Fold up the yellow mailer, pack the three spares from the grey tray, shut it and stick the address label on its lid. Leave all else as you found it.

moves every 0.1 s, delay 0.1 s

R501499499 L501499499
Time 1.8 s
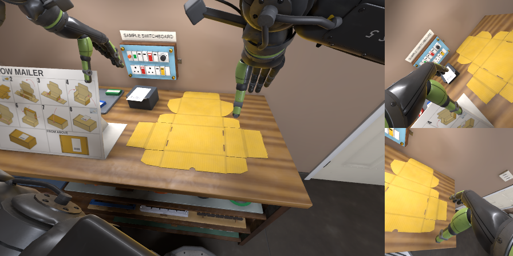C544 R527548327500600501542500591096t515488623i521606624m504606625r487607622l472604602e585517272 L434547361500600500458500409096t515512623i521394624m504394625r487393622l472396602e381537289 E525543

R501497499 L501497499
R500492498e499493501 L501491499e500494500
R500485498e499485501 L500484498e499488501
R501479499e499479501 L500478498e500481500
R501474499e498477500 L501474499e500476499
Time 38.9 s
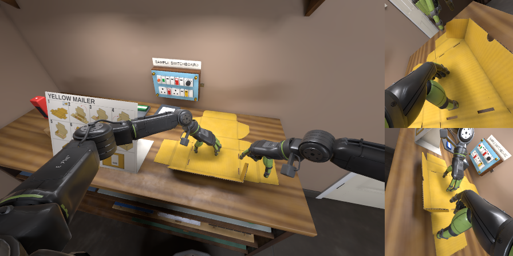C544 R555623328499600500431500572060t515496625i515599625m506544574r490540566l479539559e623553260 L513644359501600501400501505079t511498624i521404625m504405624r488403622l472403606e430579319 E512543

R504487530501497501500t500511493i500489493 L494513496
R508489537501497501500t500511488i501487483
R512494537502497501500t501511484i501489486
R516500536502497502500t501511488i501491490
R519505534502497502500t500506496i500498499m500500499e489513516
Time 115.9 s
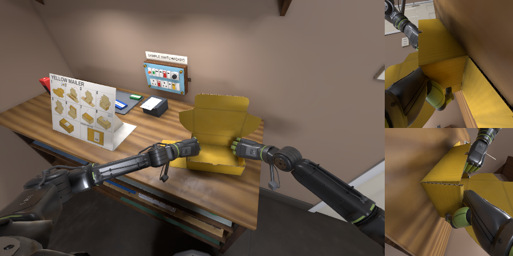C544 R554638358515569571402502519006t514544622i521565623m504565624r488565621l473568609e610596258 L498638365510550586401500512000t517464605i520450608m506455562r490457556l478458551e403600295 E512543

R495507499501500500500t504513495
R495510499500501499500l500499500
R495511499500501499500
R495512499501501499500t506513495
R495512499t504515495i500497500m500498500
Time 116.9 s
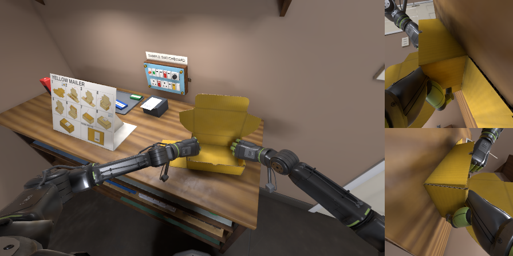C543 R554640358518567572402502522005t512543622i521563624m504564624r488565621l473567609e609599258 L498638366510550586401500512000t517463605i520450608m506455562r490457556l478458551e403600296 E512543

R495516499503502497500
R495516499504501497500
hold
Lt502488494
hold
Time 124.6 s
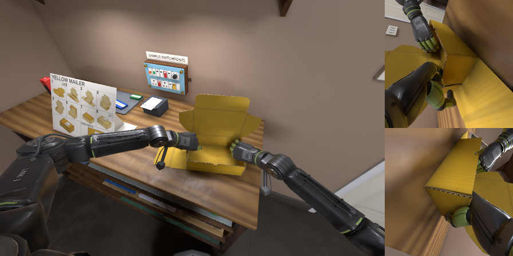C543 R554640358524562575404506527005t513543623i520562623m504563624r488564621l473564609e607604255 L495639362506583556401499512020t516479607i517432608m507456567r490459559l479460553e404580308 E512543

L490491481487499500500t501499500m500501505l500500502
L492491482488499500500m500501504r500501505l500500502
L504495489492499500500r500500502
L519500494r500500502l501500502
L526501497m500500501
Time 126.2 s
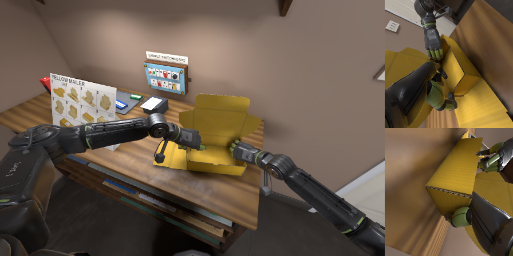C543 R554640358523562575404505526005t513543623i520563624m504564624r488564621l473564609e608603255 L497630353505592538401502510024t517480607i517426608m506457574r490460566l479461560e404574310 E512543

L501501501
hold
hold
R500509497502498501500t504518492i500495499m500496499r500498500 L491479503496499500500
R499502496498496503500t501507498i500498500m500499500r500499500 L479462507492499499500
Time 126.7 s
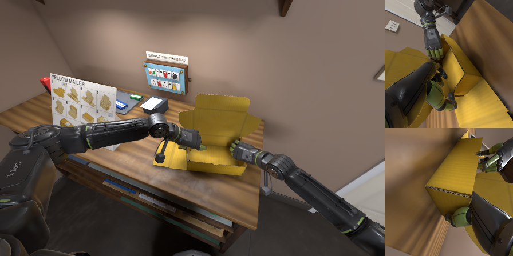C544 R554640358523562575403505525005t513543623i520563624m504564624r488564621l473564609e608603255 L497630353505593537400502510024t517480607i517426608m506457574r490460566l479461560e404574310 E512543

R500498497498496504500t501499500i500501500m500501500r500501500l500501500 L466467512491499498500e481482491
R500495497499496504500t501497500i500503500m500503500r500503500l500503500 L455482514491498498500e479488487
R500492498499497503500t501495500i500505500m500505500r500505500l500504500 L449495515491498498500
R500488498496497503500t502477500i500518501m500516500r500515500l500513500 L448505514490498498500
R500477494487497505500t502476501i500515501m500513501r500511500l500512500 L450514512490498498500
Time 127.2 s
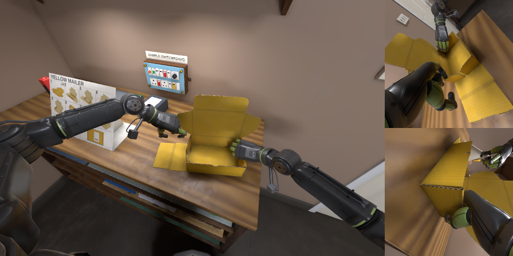C544 R553639356515568571402501520011t513540623i520566624m504567624r487567621l473567609e611597256 L477618358507597523400506506024t517480607i517426608m506457574r490460566l479461560e394567303 E512543

R500467490479497506500i501508501m500506501l500510500 L455523511491498498500
R498467490476498506500i501499500 L469535508491498499500
R497473492476499505500 L484543505491499499500e513516507
R497476494477499504500 L497540503493499499500
R495478495478500503500 L504531501495498499500
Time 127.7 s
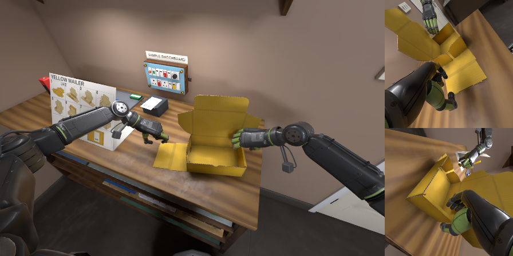C544 R553626351506590543401498516046t515516624i521578625m504577626r487578621l473580609e613585265 L457634363510599506401510501024t517480607i517426608m506457574r490460566l479461560e393573301 E512543

R479483497483502502500e484487527 L505516499
R462490501488503502500e478493528
R458504504491503502500e473501526
R464518505492504502500 L499499499
R477532504491504502500
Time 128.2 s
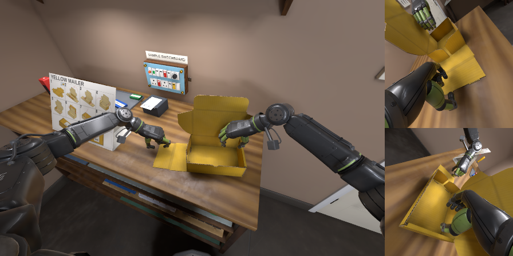C544 R537622350502599513402499521046t515516624i521577625m504577626r487578621l473580609e603581279 L458643364511599501401511499024t517480607i517426608m506457574r490460566l479461560e397578302 E512543

R491541502492504502500
R500538500494503501500
R502529499495502501500
R500520499
R500515499500501500500
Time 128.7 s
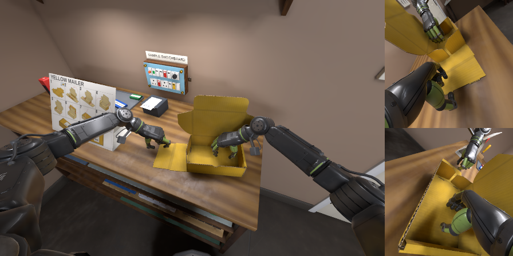C544 R533639351500600500403500526046t515516624i521577625m504577626r487578621l473580609e594588282 L458643363511599501401511499024t517480607i517426608m506457574r490460566l479461560e397578302 E512543

R501512499
R501510499
R501509498
hold
Rm500501500
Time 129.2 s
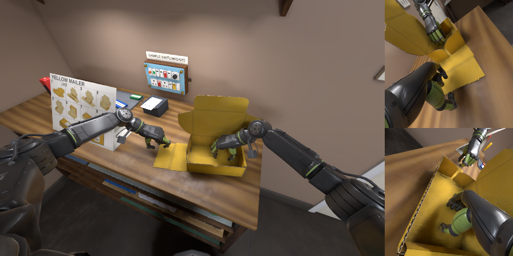C544 R533643352501600501404500527047t515515624i521577625m504577625r487578621l473580609e592590283 L458643364511599501401511499024t517480607i517426608m506457574r490460566l479461560e397578303 E512543

Rt500502501
Rm500502500
hold
Rm500501500 L501498499
Rt499503500
Rm500499500
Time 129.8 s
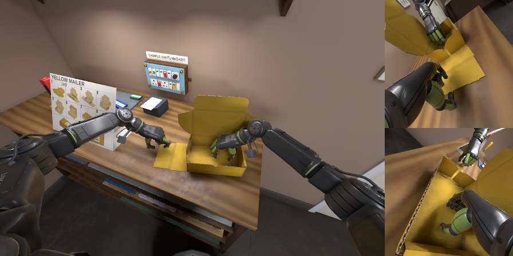C544 R533643352501600500404501527048t516515625i521577625m504578625r487578621l473580609e592590283 L459643364511599501401511499024t517480607i517426608m506457574r490460566l479461560e397578303 E512543

hold
Rt498503500
hold
R502510497 L500502497
R502511497t498504500 L500508493500499500500
L500512490500498500500
L500514489500497500500
L502511491
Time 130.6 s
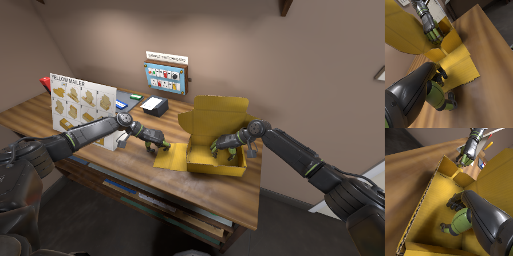C544 R533643352501600500404501527048t516515624i521577625m504578625r487578621l473580609e592590283 L458647361511599502401511497024t517480607i517426608m506457574r490460566l479461560e396579302 E512543

Rt498505500 L506504495
L509503497
Ri500501501 L511503498t501501501
L509503498
Rt497505500
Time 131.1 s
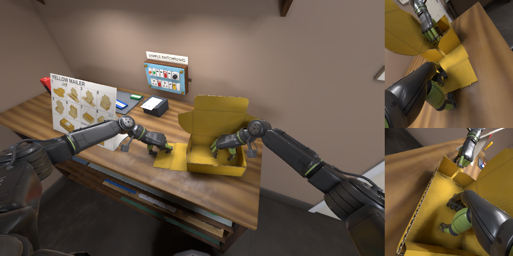C543 R533643352501600500404501527047t515515624i521577625m504578625r487578621l473580609e592590284 L461648360511599502401511496024t516480606i517426608m506457574r490460566l479461560e395580301 E512543

L503503499499500500500
R502512498t497506500 Lt502501501
Ri500501500
hold
L503503498t502500501
Ri500501500 L504503498
L505503498
hold
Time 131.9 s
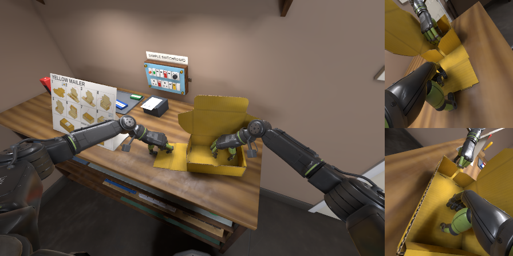C543 R533643352501600500404501527047t515515625i521577626m504577625r487578621l473580609e592590284 L462648360510599502401510495025t516481606i517426608m506457574r490460566l479461560e396580302 E512543

hold
Rt497507499 L505501498t503499501
L506498498
L507494498t503498500
L506489498
Ri500502500 L507486498t503496498
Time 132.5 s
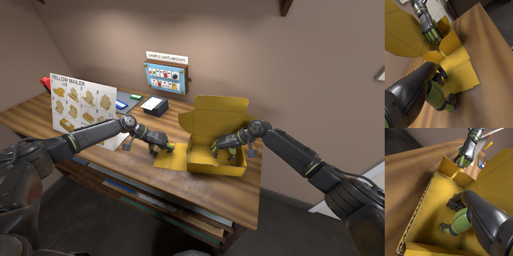C544 R533643352501600500404501527047t515515624i521577625m504577625r487578621l473580609e592590283 L463647359510599502401510495027t516483608i517426608m506457574r490460566l479461560e396579301 E512543

L508486497t503495498e498492502
L509487497t503494497
Rt497508499 L511487497
Rm500501500 L513488497t503493497
L514489497
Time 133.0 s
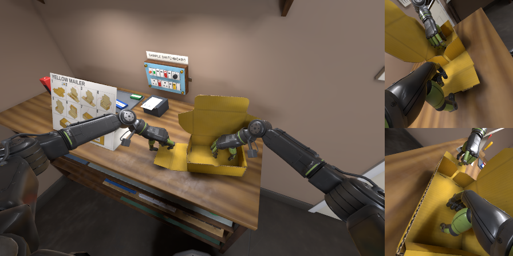C544 R533643352501600500404501527047t515515624i521577625m504577625r487578621l473580609e592590283 L464640359510599502401510495027t517483607i517426608m506457574r490460566l479461560e395576302 E512543

Rt497509500i499502500 L515490497t503493497
L516492496
L514497496t503495498
L510502497
hold
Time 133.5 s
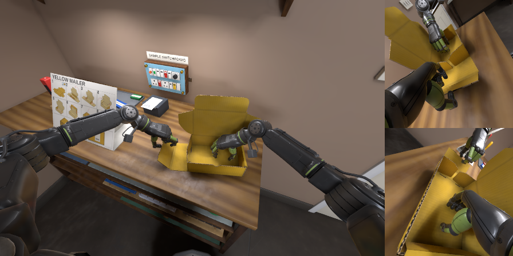C543 R533643352502600500404501527048t515516624i520578625m504578625r487578621l473580609e592590284 L468635359510599502401511495022t518478605i517426608m506457574r490460566l479461560e395574303 E512543

Lt504499501
Ri501500501m500499500 Lt503500501
hold
Rt497509499 Lt502501502
L501501497
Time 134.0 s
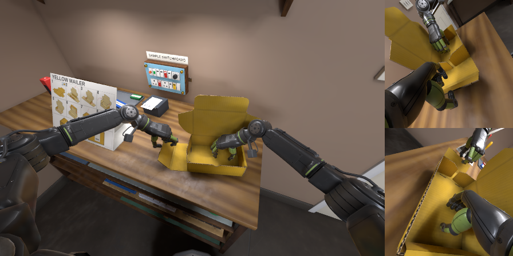C543 R533643352501600500404501527047t515515625i521578626m504577625r487578621l473580609e592590284 L468634359510599502401511495022t518478605i517426608m506457574r490460566l479461560e395574303 E512543

L492495498
L486501501t501501501
Rt496508499i500499500 L483517502t498501500
L483531502t497501500
L485534503t497501500
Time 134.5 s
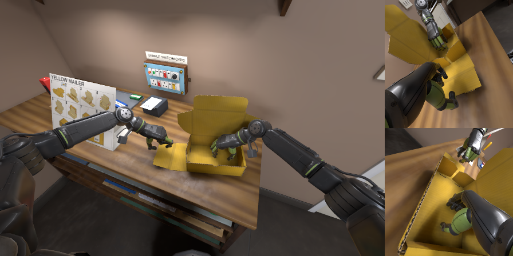C543 R533643352501600500404501527046t515517624i521579626m504577625r487578621l473580609e592590284 L462637359511599501401511496024t519480607i517426608m506457574r490460566l479461560e393575301 E512543

Ri500498499 L492524502e504507501
Rt496508499 L500512500
L509503499
Ri500499500 L515501498
Rm500501500 L516494498
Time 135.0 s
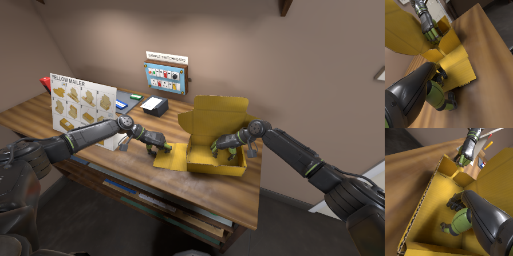C544 R533643352501600500404501527046t515516624i521578625m504577625r487578621l473580609e592590284 L461648359511599501401511496024t517480607i517426608m506457574r490460566l479461560e395579301 E512543

L513484499
Ri500499501 L516476498t500498499
L520473497
Ri501501501 L524472497t500496498
L525471497
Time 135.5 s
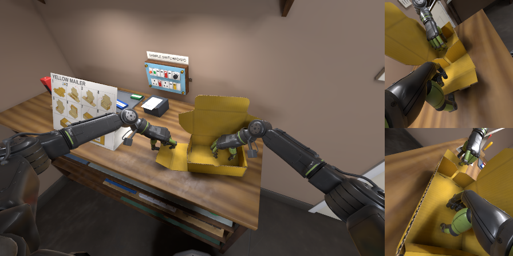C544 R533643352501600500404501527046t514515624i521576625m504578625r487578621l473580609e592590283 L468638359511599501401511496026t516482607i517426608m506457574r490460566l479461560e395576302 E512543

Ri501502500 L524469498t501497499
Ri500501500 L527469497e507486510
Rt496507500 L529472496
Rt496506500 L532476496t501499500
L533480496500500501500
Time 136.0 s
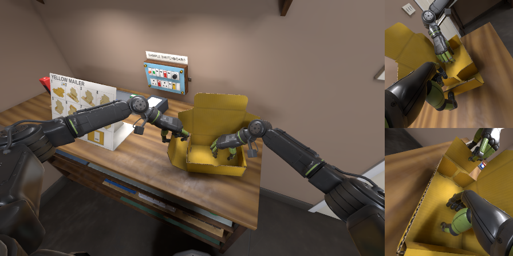C544 R533643352501600500404501527045t515517624i521577625m504578625r487578621l473580609e592590283 L482622357511599501401511496023t517480606i517426608m506457574r490460566l479461560e399570307 E512543

L533484496
L533490497t500499500
Rt497505500 L534495497
Ri500501500 L533502497t499500500e521498511
L529508497
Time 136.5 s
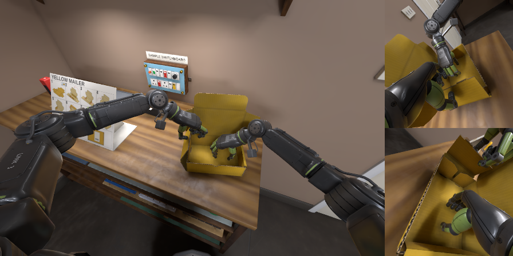C544 R533643352501600500404501527045t515517624i521577625m504578625r487578621l473580609e592590284 L500617355510599501401510496024t517480606i517426608m506457574r490460566l479461560e409568314 E512543

L511497497t499500500
Rt497504500 L484476497
L463467500t499500500
Rt497503500i499501500 L451475502500500500500
L446487505500500501500e468492481
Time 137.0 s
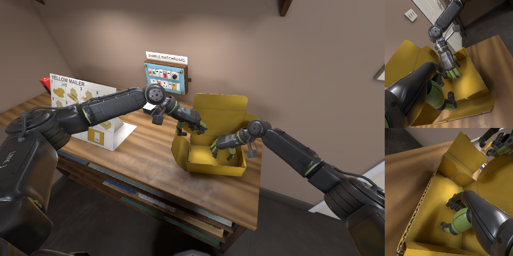C544 R532643352501600500404501527045t515518624i521578625m504578625r487578621l473580609e591590283 L498610354510599502401510496024t516480606i517426608m506457574r490460566l479461560e407564314 E512543

Rt497503500 L444496506e469494479
L451500505
L462501504t501501501
Rt498503499 L477501502
L491500501
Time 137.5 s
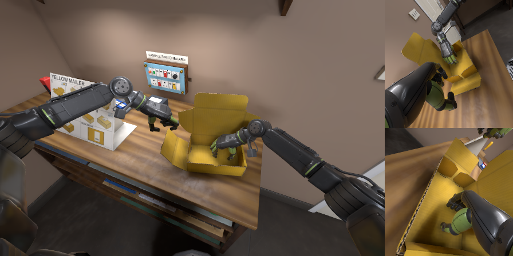C544 R533643352502600500404501527046t514517625i521577625m504578625r487578621l473580609e592590284 L469607357510600502401510496024t516480606i517426608m506457574r490460566l479461560e392562304 E512543

Rt498503500
Rt498503500
Ri501503500
Ri501503500
Ri501503501
Rt498502501 Lt500502504i499496506m499500505r500501501
Lt502510513i500486515m499495523r500502515l501502505
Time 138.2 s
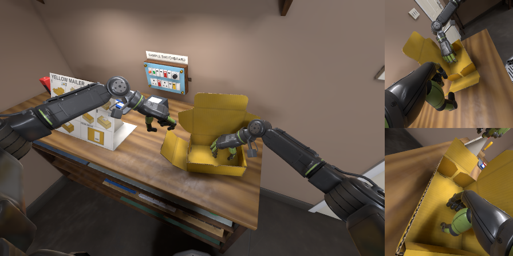C544 R533643352501600500404501527046t515516624i521577625m504578625r487578621l473580609e592590283 L468607357509600502401509496025t517481607i517426608m506457575r490460566l479461560e391562303 E512543

Lt501521516i501475515m498472543r498490540l501498528
Lt497527511i503477509m498449544r496455553l497473546
Lt499520504i505487503m498445526r497440539l492444539
Lt498511500m501463507r499449515l492439514
Li502497499m500483499r501475501l497463497
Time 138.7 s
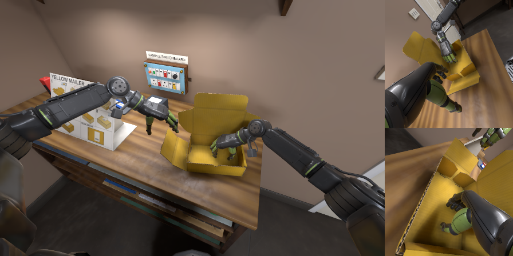C544 R533643352501600500404501527046t515516625i521578626m504578625r487578621l473580609e592590284 L468607357509600502401509496089t516508624i519397625m504411626r486423622l475437607e391562303 E512543

Rt498501500i500503500 Lt499502499r501487498l500484494
Ll500494497
Lt500501500i500499500
Ri499502500 Ll500498499
hold
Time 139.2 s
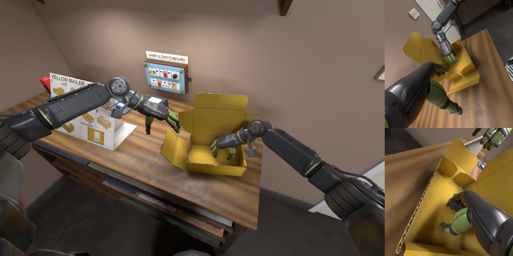C544 R533643352501600500404501527046t515516624i521578626m504578625r487578621l473580609e592590284 L468607357509600502401509496096t515512623i521394624m504394625r488394622l472396603e391562303 E512543

hold
L487503500500498501500t500497501i500502501m500503500r500502500l500502501
L474507499499495502500t500488501i500512501m500513500r500512500l500509505
Ri500502500 L469508499499494503500t500489501l500508504
Rt499501500 L470511499500495502500t500487500i500512500m500513500r500511500l501507503
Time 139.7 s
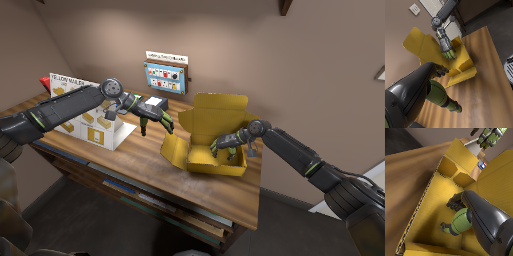C544 R533643352501600500404501527047t515516624i521578625m504578625r487578621l473580609e592590284 L461609357507600501401507491088t515505625i521402626m504402625r488401622l472401605e388562300 E512543

L477523499500495500500t500488500i500511500m500512500r500511500l501511503
Rt499501500 L487534500500496499500t500487500i500512500m500512500r500512500l500513502e494507491
L498531501501499496500t500493500i500506500m500507500r500507500l499507501
L508520502501502494500t500492500i500502500m500501500r500506500l499503499
L520505500501503495500t500497500i500504500m500504500r500504500
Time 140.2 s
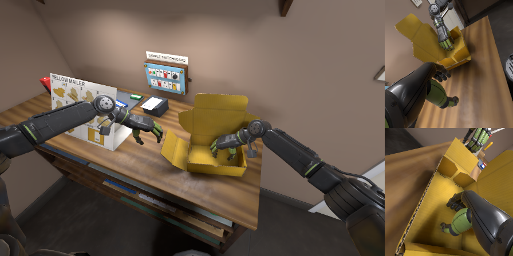C544 R533643352501600500404501527047t515516624i521578625m504578625r487578621l473580609e592590283 L452622357509600502402509485057t515489624i521417625m504418625r488416622l473418610e384566294 E512543

L528492499501502495500t500497500r500504500l500501499
L529492499501504493500t500493500i500505500m500503500l500501500
Rt499501501 L527497500501507491500t501481497i500510499m500505499
Ri501502501 L525500501500508491500t501478496i500512498m500506499
L525501501500508490500t499506500i500498500m500499500
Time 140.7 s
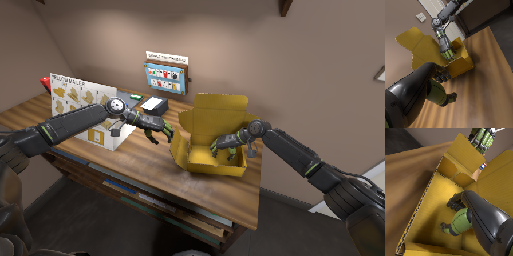C544 R533643352501600500404501527047t515516624i521578625m504578625r487578621l473580609e592590284 L467622357524597502403524494034t516474623i521427625m504424624r488421622l472419609e388570298 E512543

L525500501500508490500m500496501e514510510
Rt499501500 L526501500500507490500m500494501
L526501499500504490500m501496501
L526504497500501489500
Ri500501500 L526506497500500489500
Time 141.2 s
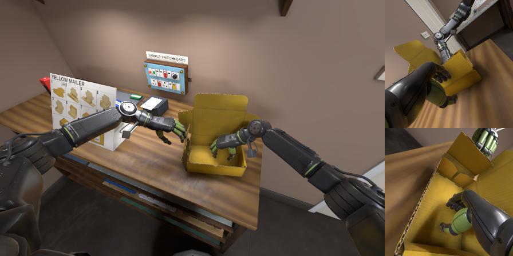C544 R532643352501600500404501527047t516516624i521578626m504578625r487578621l473580609e592590283 L481622357542591499409542505048t514484624i521422625m504421625r488421622l472419609e396577303 E512543

L526509498499500489500
L525510498499500492500m500499500
L523511498500500495500m499500500
Rt499502500 L518510499m499500500e510506504
Ri500501499 L512509500500500503500i501497501
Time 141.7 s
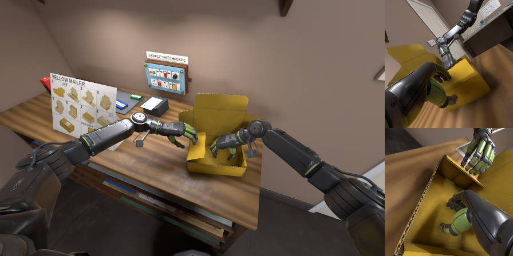C544 R533643353501600501404501527048t515515624i521578626m504578625r487578621l473580609e592590283 L494627356556583498417556504048t514485624i521424625m504420625r488421622l472419609e403587304 E512543

L509506500501500512500i501497500m500501500
L508505500501499520500i500499500m500501500
L507504499501499523500
Ri500499501 L506505499502500524500i500501500
L506507500502500524500i500501500m500501501
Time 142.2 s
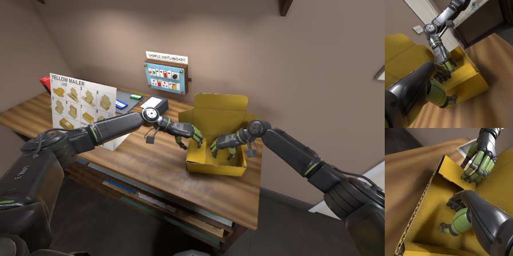C544 R533643353502600500404501527047t515516624i521579625m504578625r487578621l473580609e592590284 L497630356530595499405530505049t514485624i521421625m504421625r488421622l472419609e407579310 E512543

Rm500499501 L505508500501499522500e520474517
Rt499502501 L503504500501499514500
hold
hold
Rm500500499
